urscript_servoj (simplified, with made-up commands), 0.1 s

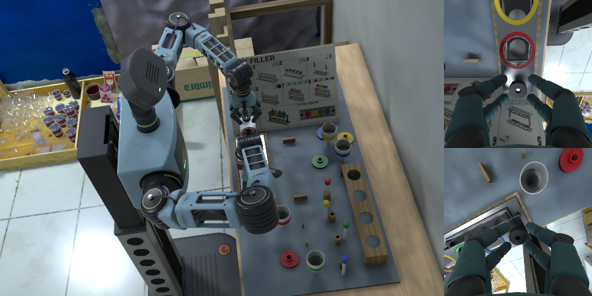R joints 108 25 -114 124 -85 67 31, 327 -42 163, 0 0 -100, -45 -90 0, 22, tips 18 -19 131, 19 20 131, -19 19 131, -19 -19 131. L joints 80 82 -91 138 -99 84 -125, 328 268 160, 0 0 -100, -100 3 0, 32, tips 19 24 131, 19 -24 130, -19 -24 131, -19 24 131. Torso joints 741. Base. Camera 334 -988 1601, -6 62 -79, 99 -8 -14
right: servoj([1.8818, 0.4292, -1.9899, 2.1637, -1.4839, 1.1770, 0.5481])
right: rq_move(204)
right: set_thumb([0.018, -0.019, 0.131])
right: set_index([0.019, 0.020, 0.131])
right: set_middle([-0.019, 0.019, 0.131])
right: set_ring([-0.019, -0.019, 0.131])
left: servoj([1.3955, 1.4318, -1.5801, 2.4092, -1.7262, 1.4665, -2.1895])
left: rq_move(183)
left: set_thumb([0.019, 0.024, 0.131])
left: set_index([0.019, -0.024, 0.130])
left: set_middle([-0.019, -0.024, 0.131])
left: set_ring([-0.019, 0.024, 0.131])
set_torso([0.741])
set_base([0.000, 0.000, 0.0000])

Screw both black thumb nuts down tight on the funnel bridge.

right: servoj([1.8761, 0.4279, -1.9900, 2.1602, -1.4862, 1.1799, 0.0321])
right: rq_move(210)
right: set_thumb([0.018, -0.018, 0.131])
right: set_index([0.019, 0.018, 0.131])
right: set_middle([-0.019, 0.017, 0.131])
right: set_ring([-0.019, -0.018, 0.131])
left: servoj([1.3877, 1.4302, -1.5705, 2.4080, -1.7241, 1.4688, -1.6660])
left: rq_move(209)
left: set_thumb([0.019, 0.019, 0.131])
left: set_index([0.019, -0.020, 0.130])
left: set_middle([-0.019, -0.020, 0.131])
left: set_ring([-0.019, 0.019, 0.131])
set_torso([0.740])
set_base([0.000, 0.000, -0.0001])
